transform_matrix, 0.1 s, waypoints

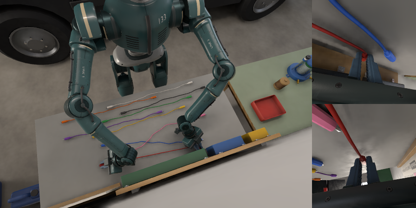R 520 -350 830, -9 -69 -72, 99 -13 0, 11. L 594 161 816, 61 36 -71, -50 86 0, 12. Base. Camera 639 -160 1760, -36 17 -92, 31 95 5
right matrix: 0.092 0.991 -0.093 0.520 0.709 -0.131 -0.693 -0.350 -0.699 -0.003 -0.715 0.830; gripper: 0.011
left matrix: -0.612 -0.504 0.609 0.594 -0.354 0.864 0.360 0.161 -0.707 0.005 -0.707 0.816; gripper: 0.012
base: 0.000 0.000 0.000

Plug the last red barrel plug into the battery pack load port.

right matrix: 0.090 0.992 -0.093 0.520 0.705 -0.130 -0.697 -0.353 -0.703 -0.003 -0.711 0.829; gripper: 0.000
left matrix: -0.613 -0.505 0.608 0.594 -0.345 0.863 0.368 0.164 -0.710 0.016 -0.704 0.813; gripper: 0.000
